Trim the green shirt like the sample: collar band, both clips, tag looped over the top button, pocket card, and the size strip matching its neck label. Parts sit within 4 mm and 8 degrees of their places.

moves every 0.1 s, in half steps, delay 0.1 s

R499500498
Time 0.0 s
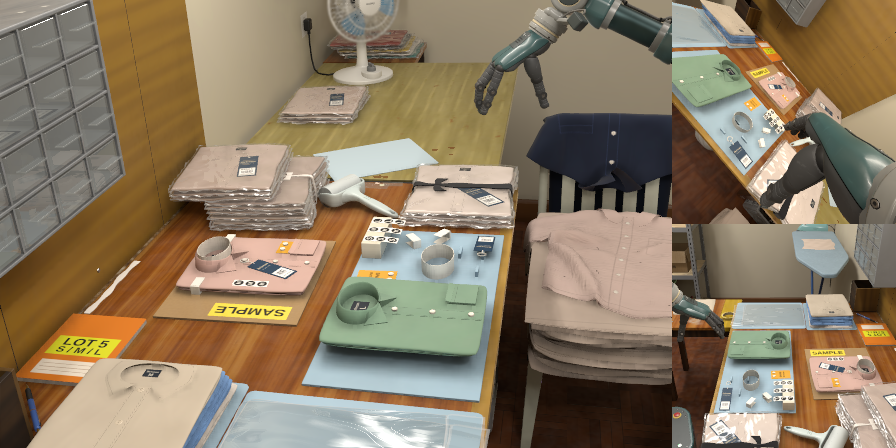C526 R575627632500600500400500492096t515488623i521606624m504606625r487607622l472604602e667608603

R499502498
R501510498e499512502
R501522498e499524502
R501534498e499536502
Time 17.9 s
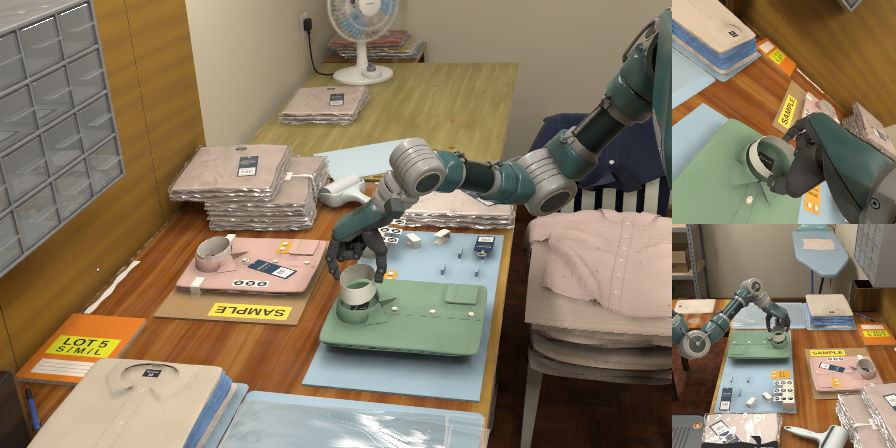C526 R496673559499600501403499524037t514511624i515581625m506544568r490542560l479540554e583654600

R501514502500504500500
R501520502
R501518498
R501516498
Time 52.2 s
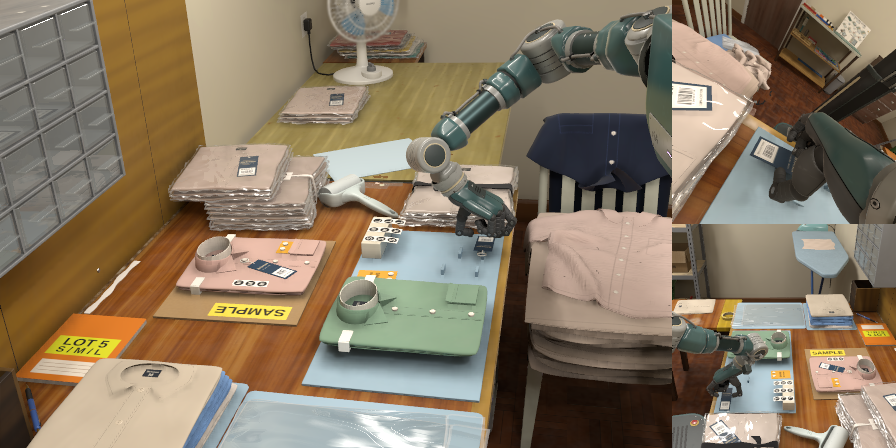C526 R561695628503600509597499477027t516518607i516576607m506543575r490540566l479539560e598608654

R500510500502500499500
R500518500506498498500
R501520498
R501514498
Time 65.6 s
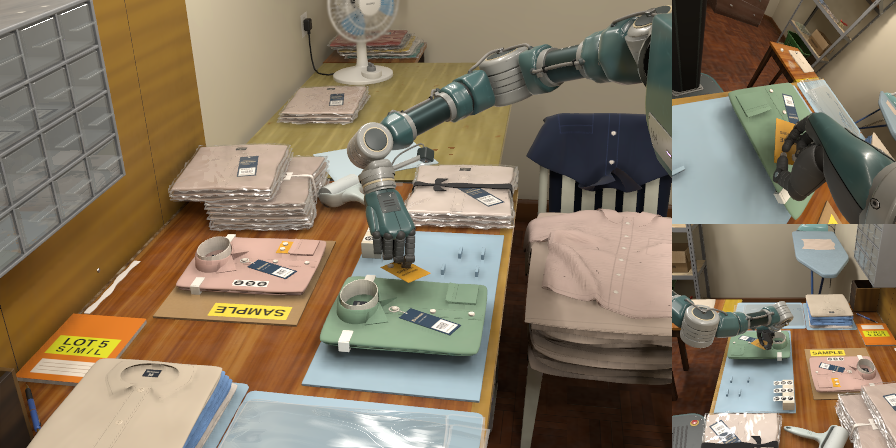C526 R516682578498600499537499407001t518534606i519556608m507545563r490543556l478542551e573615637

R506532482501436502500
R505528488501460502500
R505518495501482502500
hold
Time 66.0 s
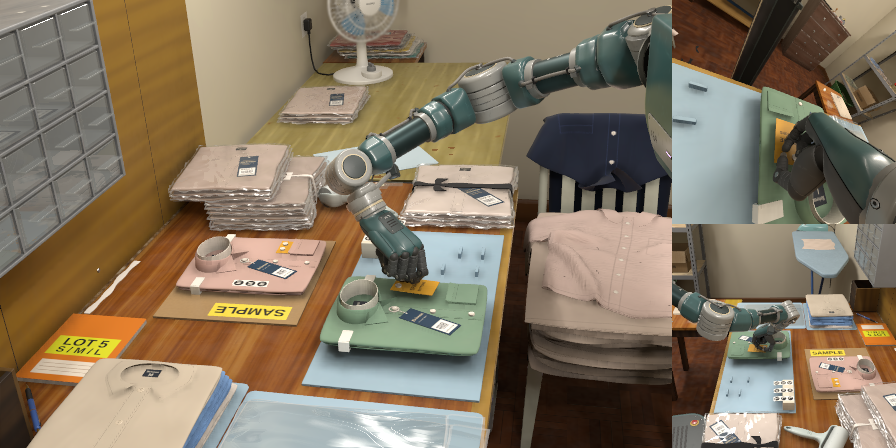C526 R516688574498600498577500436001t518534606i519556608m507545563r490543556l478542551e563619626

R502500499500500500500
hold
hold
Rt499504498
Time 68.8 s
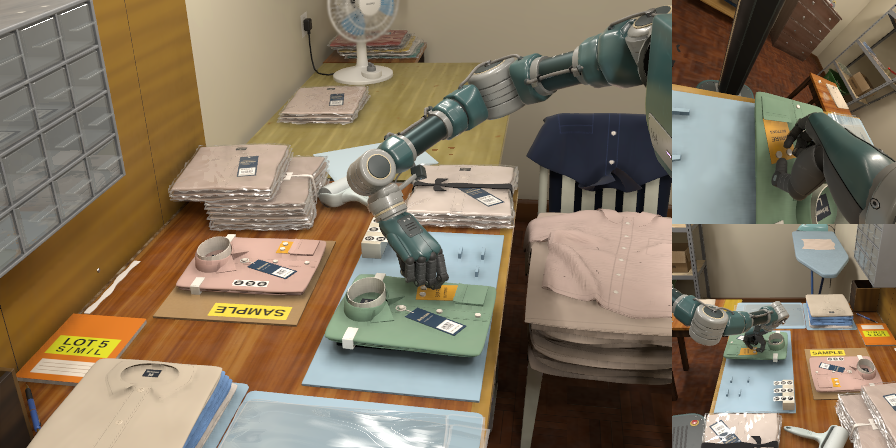C526 R524688571498600501561501421007t518531607i518563608m507544574r490540566l479539559e570618633

R487500497498594501500t500503499i501497499m500500499r500500498l500500499
R488500495498584501500t500504498i501495498m500500497r500500497l501500497
R493500496498570501500t500500501i500499500m500500501r500500501l500500501e534488528
R495506495498546501500t500501500i500499500m500500501r500500501l500500501
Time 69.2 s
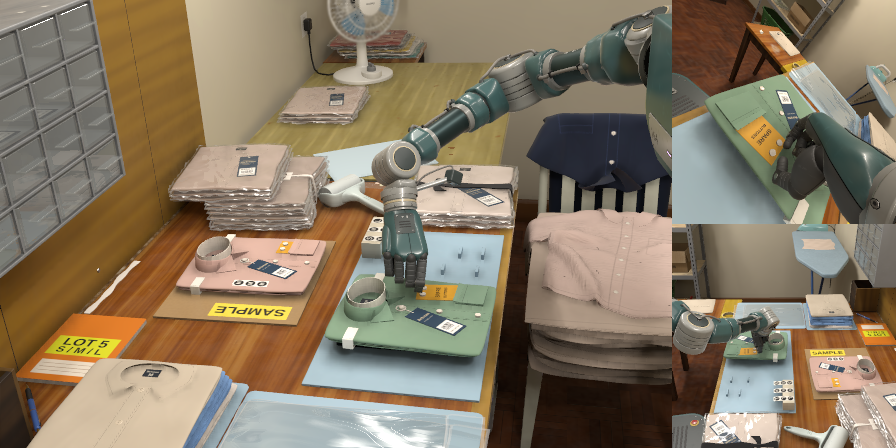C526 R521688571499600500499500400003t518534605i518561607m507544573r490540565l479539558e581618642

R497512497498524501500t500499501i500501501r500500502
R509512496500510500500
R523506494
R533500491
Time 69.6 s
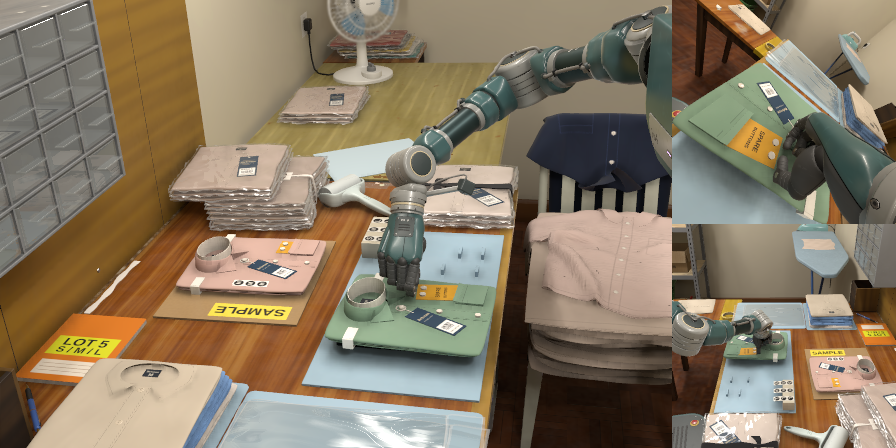C526 R520690570499600499476499403003t518534606i518560607m507544574r490540566l479539559e584617644

R533500493
R529498492
R523498492t500499500
R511492495
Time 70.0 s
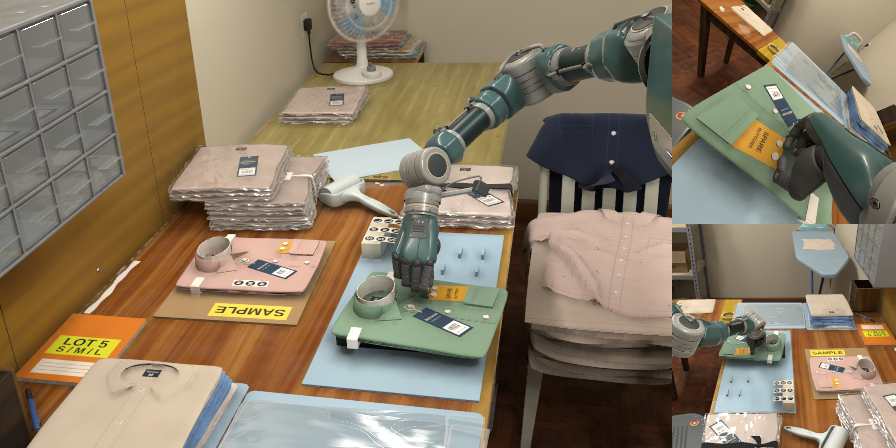C526 R527690569499600499476499403003t518534606i519560608m507544574r490540566l479539559e587617646

R498482501
R492480500
hold
hold
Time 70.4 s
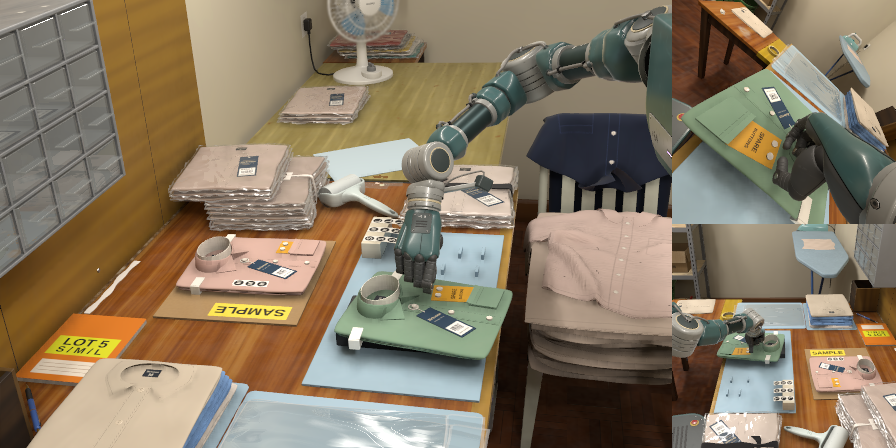C526 R527687569499600499476499403004t518533606i519560608m507544574r490540566l479539559e587616647

hold
R524494490502504506500t500496500i499505500
R548490479503506512500t499491501i498510500
R575488470505508517500t499486501i498514500
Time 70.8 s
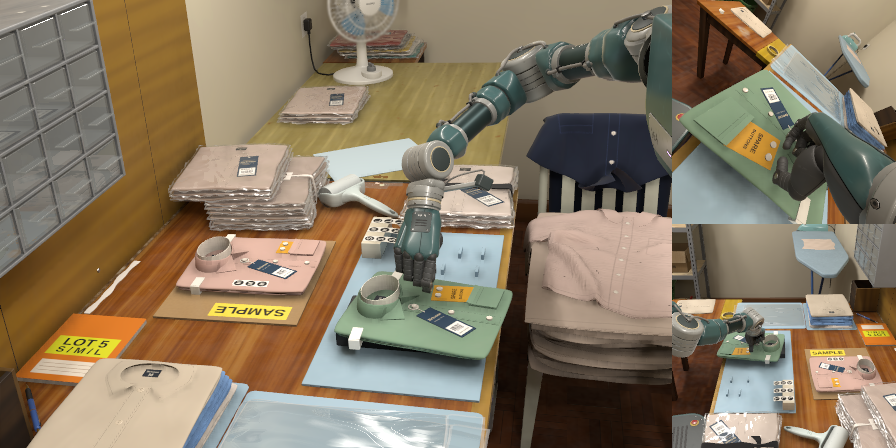C526 R528687568498600500475499403005t518532606i518561608m507544574r490540566l479539559e588615647

R593488461507510521500
R604494454508512523500e553524513
R602500455506512523500e556544502
R590514458506512521500
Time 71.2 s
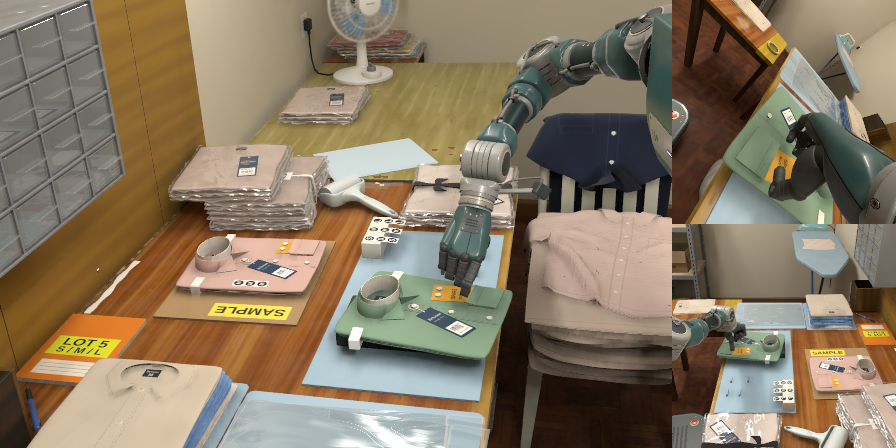C526 R546685561484599506469500405025t517519607i516575608m507544574r490540566l479539559e597617651

R575530464507510519500
R551538474505508513500
R526538487502504508500
R502528499
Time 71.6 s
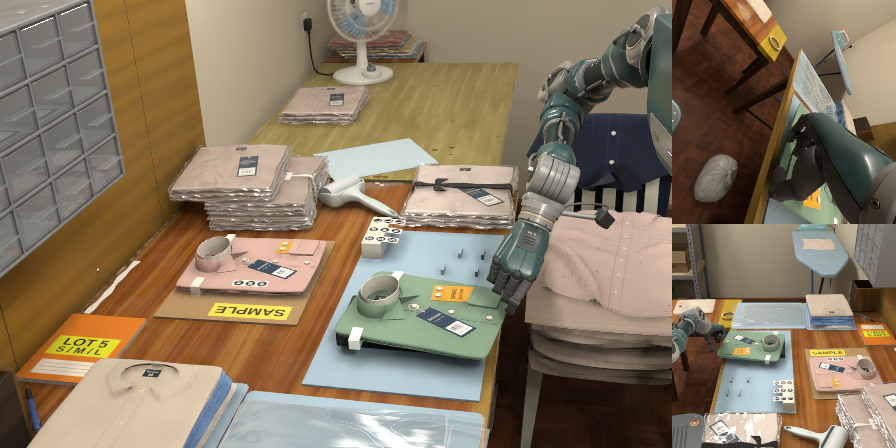C526 R562690553472595511462500408026t517518607i516575608m507544574r490540566l479539559e606629648

R487512505
R479502507501496502500
R480500509501492502500
R480500511502490499500t499500499
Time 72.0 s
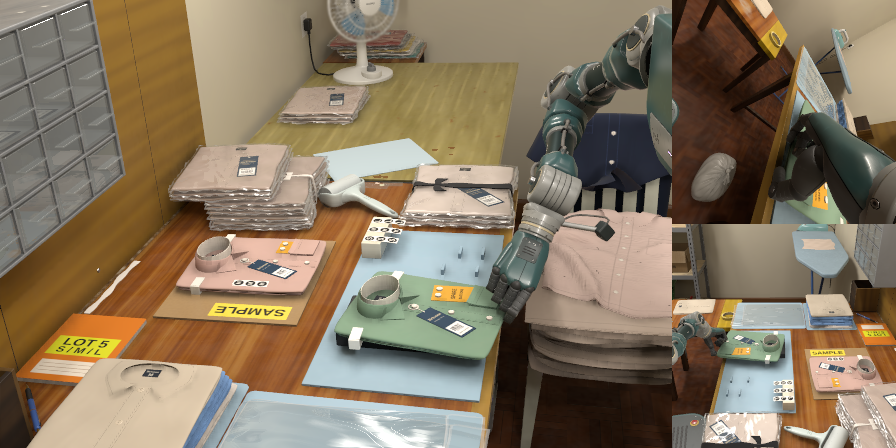C526 R560694554470595511462499407026t517518607i516575608m507544574r490540566l479539559e607630647

R481500513502488499500
R480498511500488500500
R482498511500490500500
R482500511500490500500t501500500
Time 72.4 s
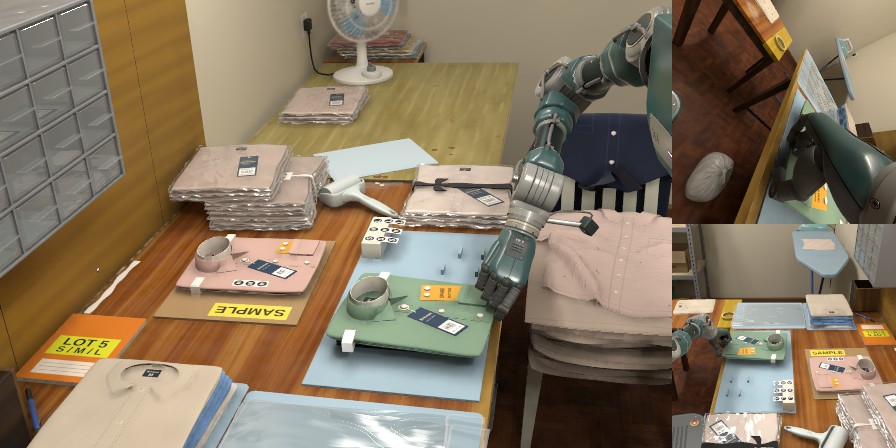C526 R556694557469595509470500405026t516518606i516575608m507544574r490540566l479539559e604625649

R482500509500490500500
R493498504
R510494497500498500500
R514494496t499500500
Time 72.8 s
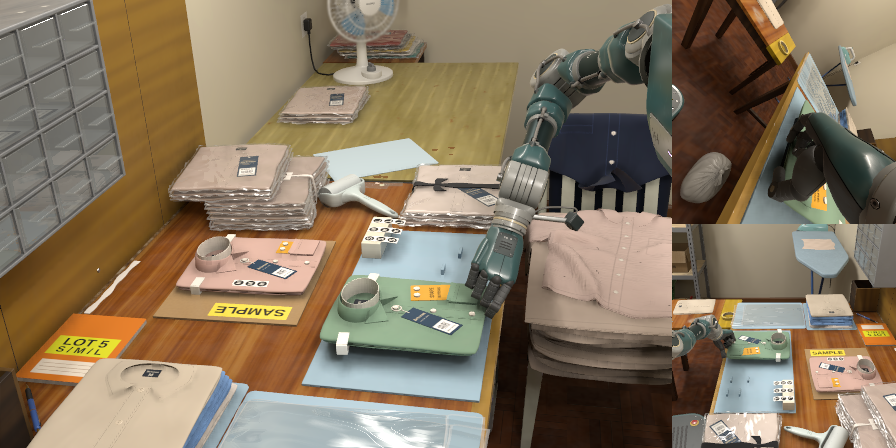C526 R552694559469595507476500403026t517518606i516575608m507544574r490540566l479539559e602622650

hold
hold
hold
R499484496500502500500t500504500i500496500
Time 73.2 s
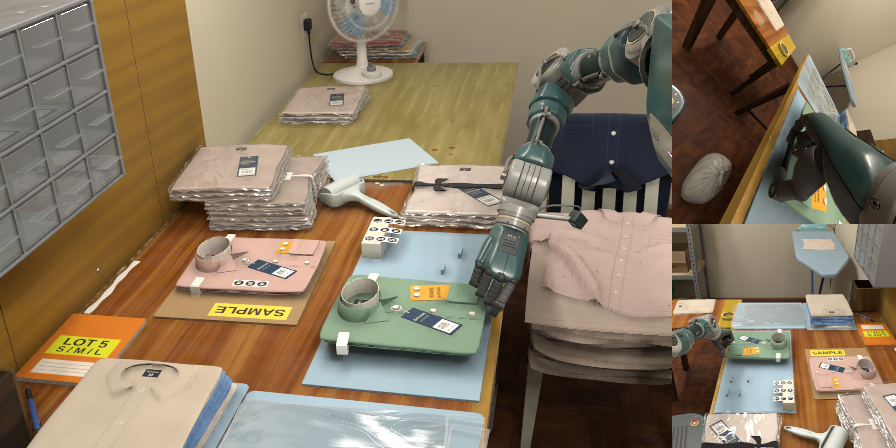C526 R554693559469595507476500403026t516518606i516575608m507544574r490540566l479539559e603622650

R492466492500508500500t501509500i501495500
R467456476500526500500t501509500
R436456459500548500500t500502500i500495500
R408466441502570499500i500495500e425584420
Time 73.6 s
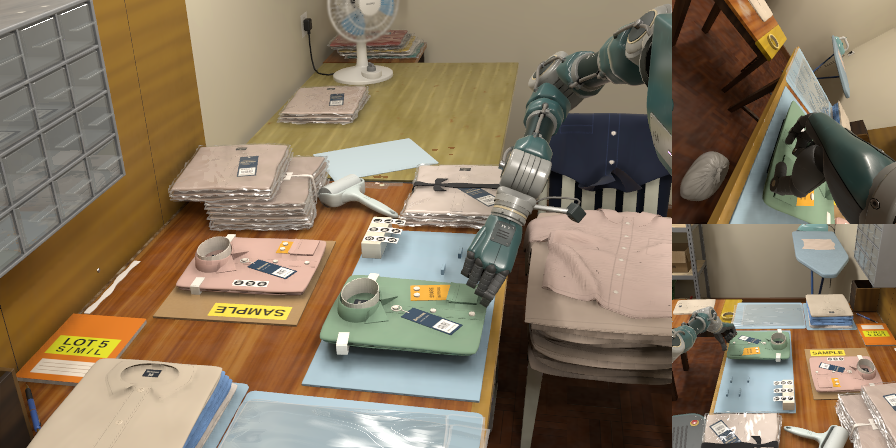C526 R549686556471595511463499407016t517526606i517570608m507544574r490540566l479539559e601623649

R387480432502584501500t500499500
R378490428501592502500t500502500
R378498428501594502500t500501500
R380506430501592502500t500502499i500497499m500500499r500500499l500500499e417552325
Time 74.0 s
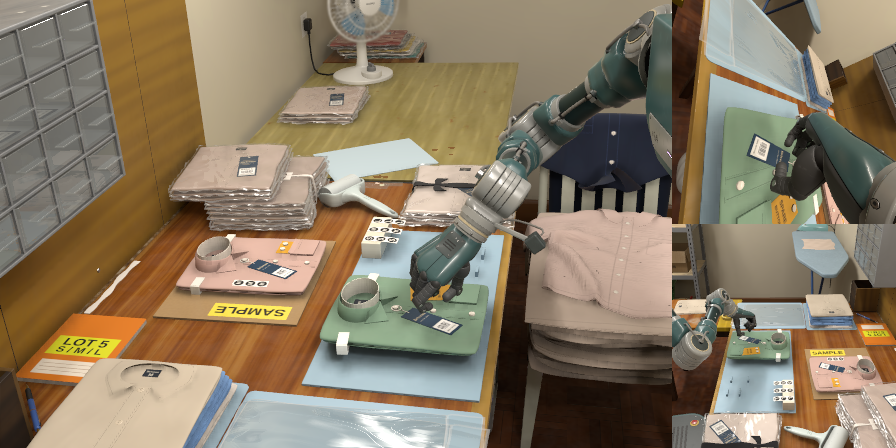C526 R524683544483595526416500446014t517526606i517566608m507544574r490540566l479539559e583643626

R383512431502590501500t501501500i500501500m500500501r500501500l501500500e425526323
R391520438502582501500i500499500m499500500e438506332
R403528445501572502500t501501501i500501501m499500501r500500501l500500501e452488347
R432534462501552502500t500501500
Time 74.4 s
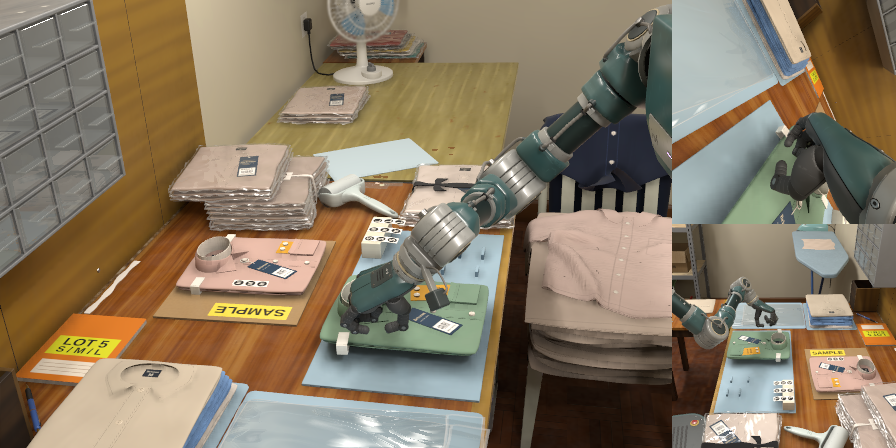C526 R501686531503595531400501506012t518527606i517565608m506544574r490541566l479539559e567650590

R463536479502530501500i500501500
R485528491502514501500
hold
hold
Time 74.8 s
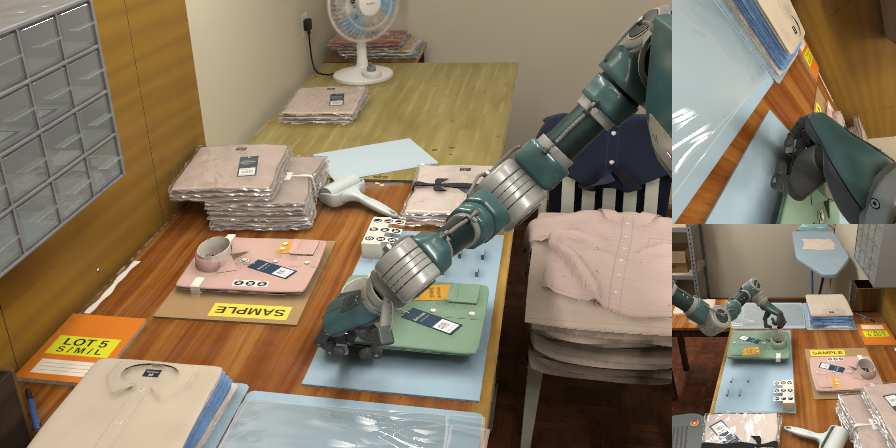C526 R493692526509595530404501527012t518528606i518566608m506544574r490540567l478539560e563647573

hold
R502504506501498502500
R501508512
R503506518501500502500
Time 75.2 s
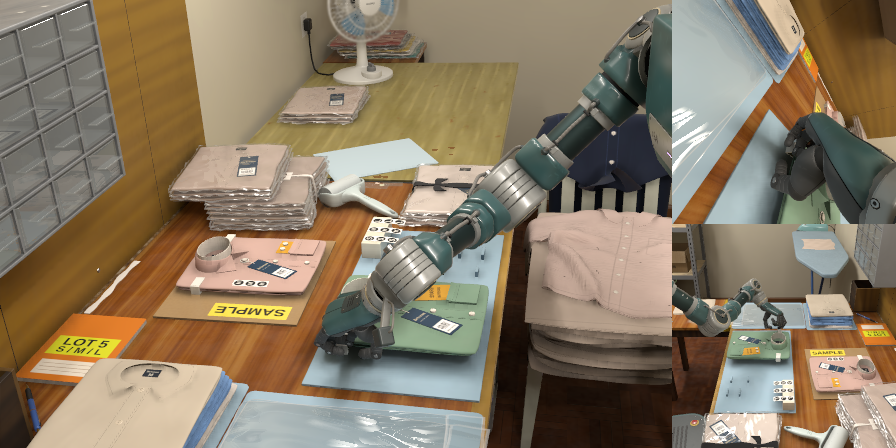C526 R493693527508595531403500526012t518528606i518566608m506544574r490540567l478539560e563648573

R505502517
R506500517
R504498515
R502498508
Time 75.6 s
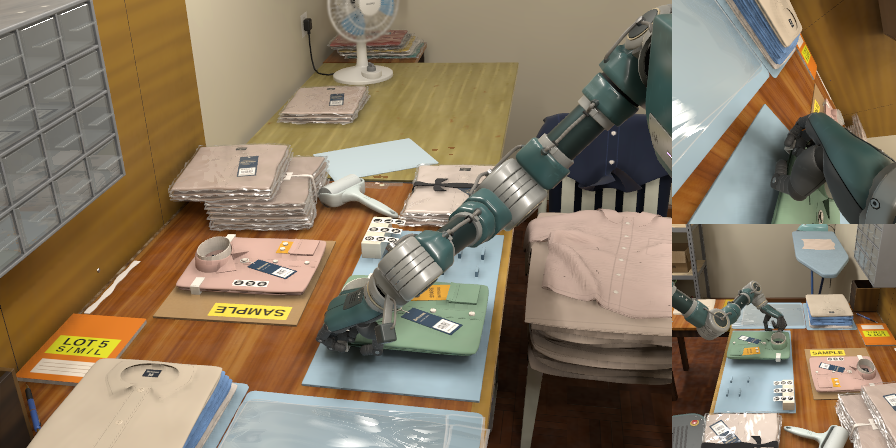C526 R494694531507595531403499526012t518528606i518566608m506544574r490540567l478539560e564649577

hold
R500496492
R498492486
R498486484
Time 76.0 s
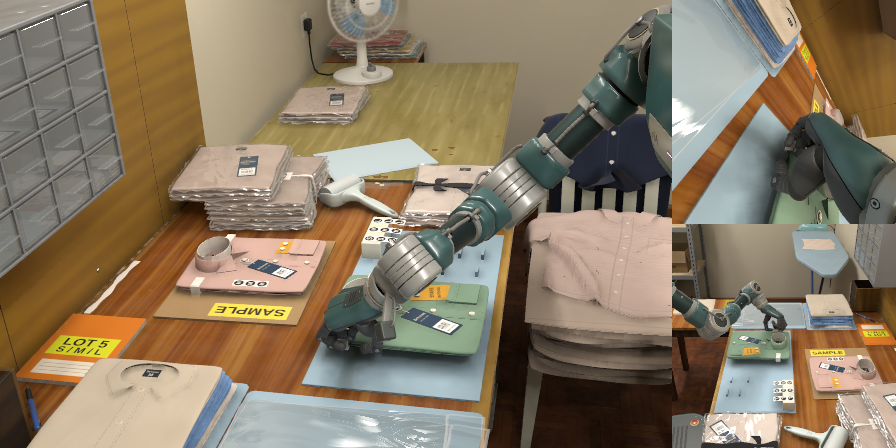C526 R493693531508595531403499526012t518528606i518566608m506544574r490540567l478539560e564649577

R498482486
R500488492
hold
hold
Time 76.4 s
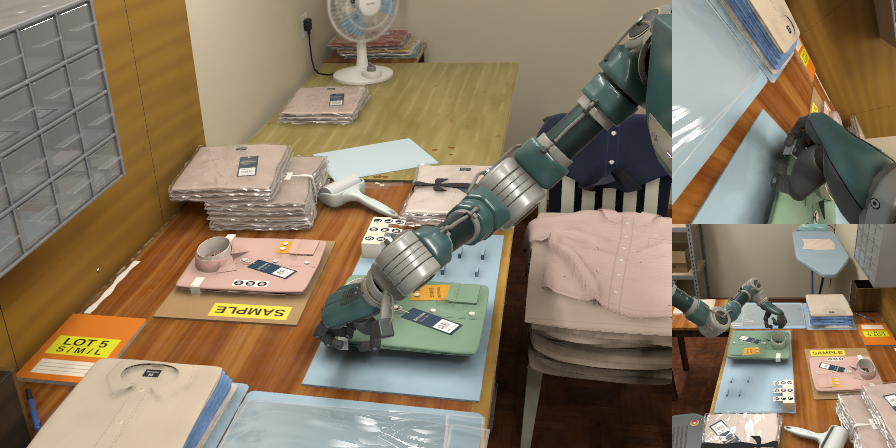C526 R493691529508595531403499526012t518528606i518566608m506544574r490540567l478539560e563648575

R514486513496480501500t499494501i499505500
R527474532492458502500t499491502i499508500
R542476557487436499500t499492501i499507500e532504647
R550480572485416498500t499496500
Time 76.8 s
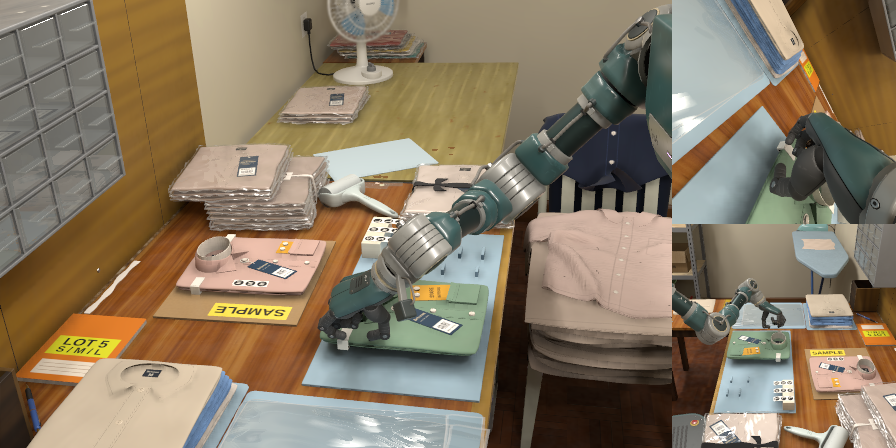C526 R496687533501596528400499506021t517522607i517572608m506544574r490540567l478539560e566649585

R556484580484404494500t500499499
R559488582483402492500t500500499
R555492575485408489500
R549496568488414487500
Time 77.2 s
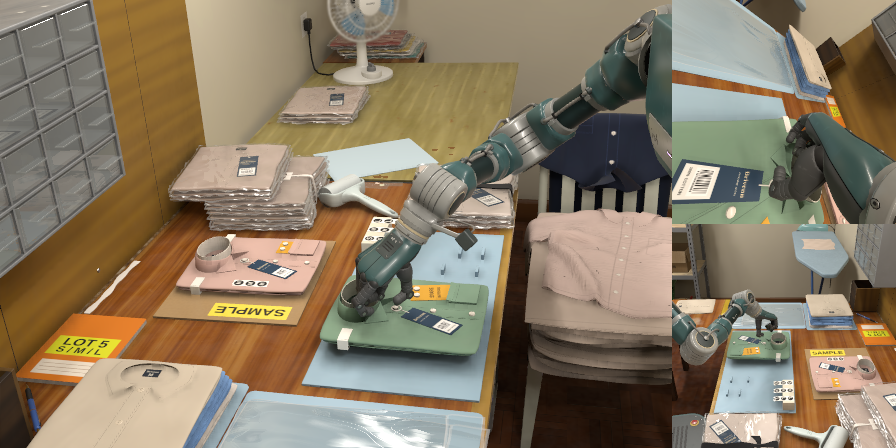C526 R508685550490599514419500441024t517520607i516574608m506544574r490540567l478539560e578643621

R541498564490420486500
R537502561493424487500
R534504557493428487500
R529510546495440489500
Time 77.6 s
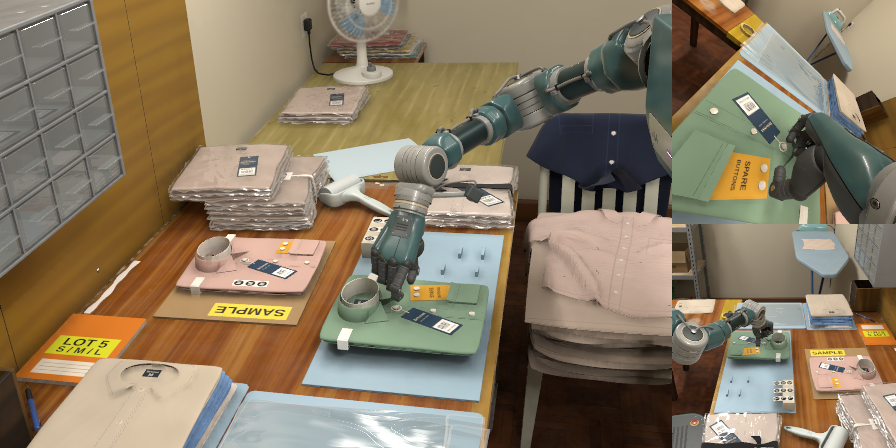C526 R517685563494600504466501406024t517520606i516574608m506544574r490540567l478539560e584628639

R521514534496454491500
R513512517498474494500
R505504505
hold
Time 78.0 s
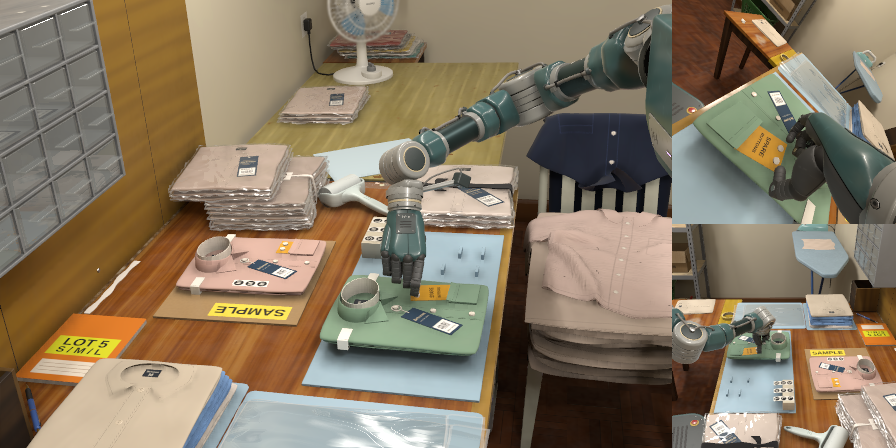C526 R521688569498600500493500400024t517520606i516574608m506544574r490540567l478539560e585626641

hold
R503504497
R503510497
R503514497
R501516498
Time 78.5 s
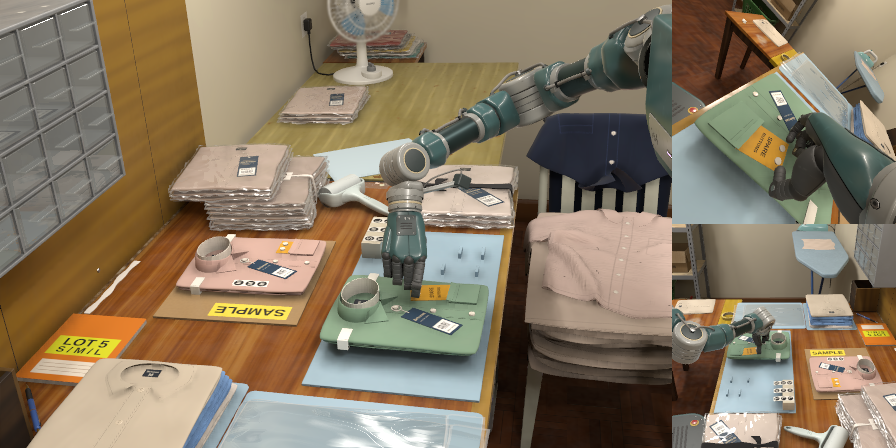C526 R521689569499600500493500400024t517520606i516574608m506544574r490540567l478539560e585626640

hold
R502502499
R502500499500500500500t500502500i500498500
Rt500504500i500495500
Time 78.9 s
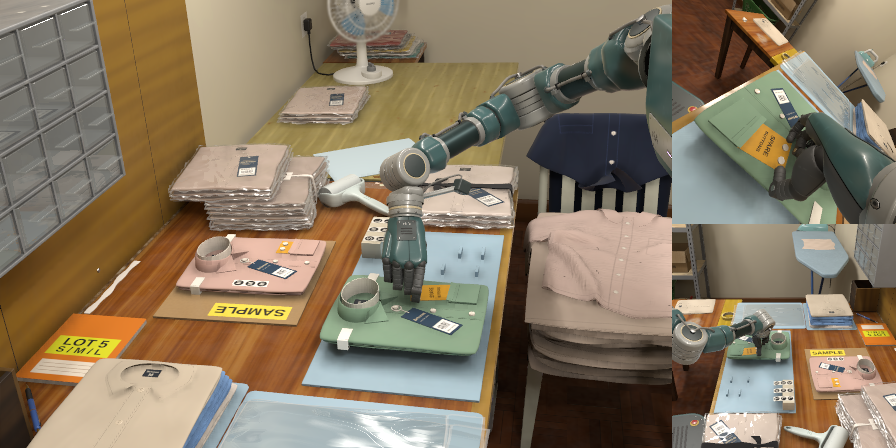C526 R521691569499600500493500400024t517520606i517574607m506544574r490540567l478539560e585627640

hold
Rt500504500i500495501
Ri500496501
Rt500502500i500498500
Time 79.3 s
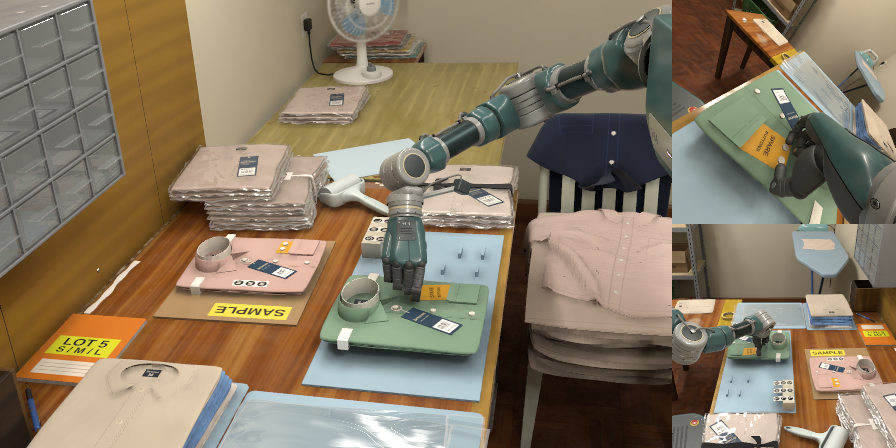C526 R521691569499600500493500400018t517524606i517569607m506544574r490540567l478539560e585627640

Rt500499500
R502502499t500500499i500497499m501500499r500500498l501500499
Rm501500497r500500497l501500497
Rt500502499
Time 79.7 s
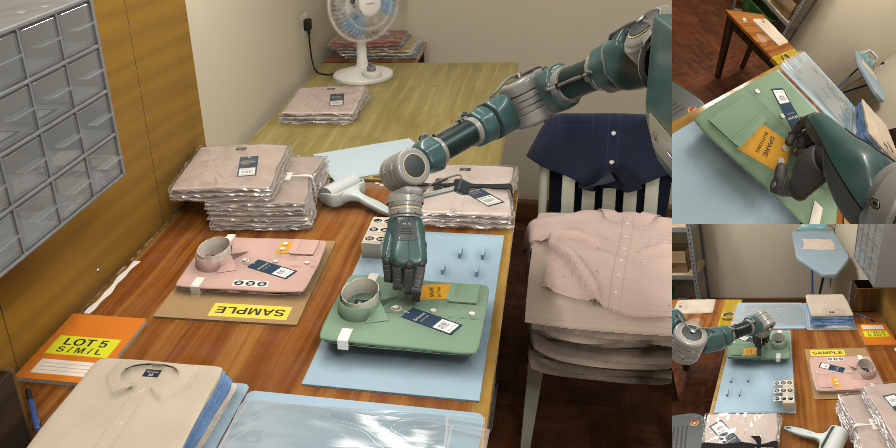C526 R521691569499600500493500400017t516524606i517568607m506544574r490540566l479539559e585627640

Ri500497500m500500497r500500497
Rm500500497r500500497l500500498
Rm500500497
Rm500500497r500501498l500501498
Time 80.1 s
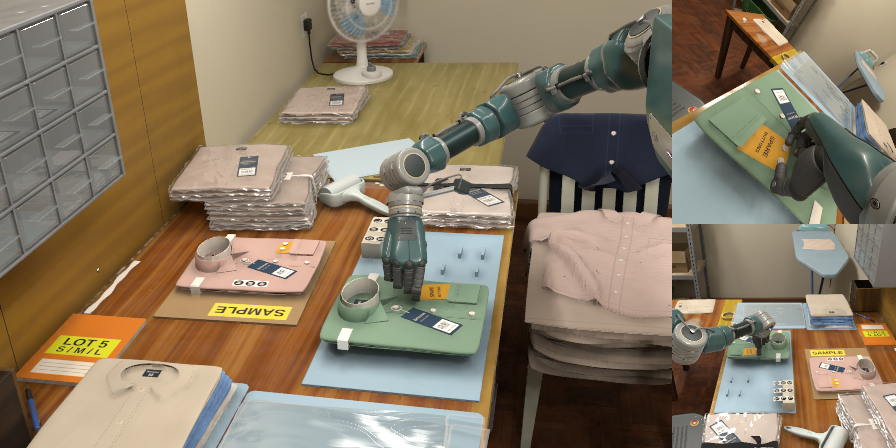C526 R521691569499600500493500400016t516525606i517568608m507544570r490540562l479539556e585627640

R499500498501502502500
R496498499501506502500
R493498504501516502500
R491500506501524502500r499501499
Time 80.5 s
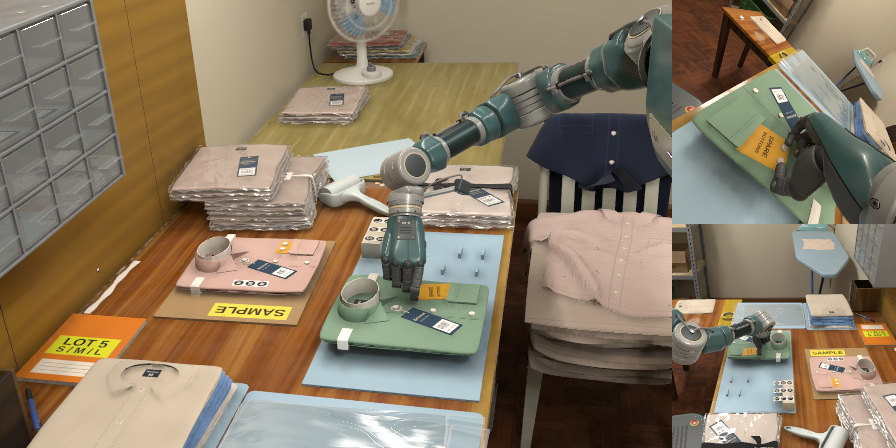C526 R520690569498600500489500401016t517525607i517567608m507544567r491541561l479540555e585627640

R495500505500524500500
R499500504500520500500
R502500501500512500500m500500501
R506500498
